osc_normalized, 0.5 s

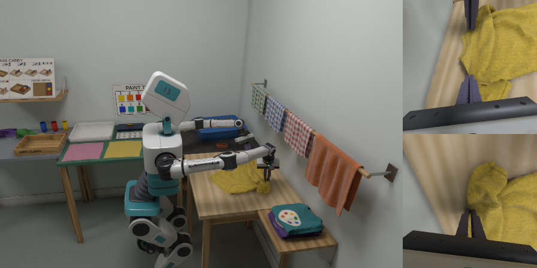R 675 -89 25, 18 23 -96, -95 31 -10, 8. L 651 135 40, 24 -48 -84, -96 -24 -14, 2. Base. Camera -12 -1416 1024, 17 88 -44, 98 -18 2

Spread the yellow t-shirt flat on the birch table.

[-0.038, 0.013, 0.000, 0.000, 0.000, 0.000, 0.92, 0.000, 0.000, 0.000, 0.000, 0.000, 0.000, 1.00, 0.000, 0.000, 0.000]
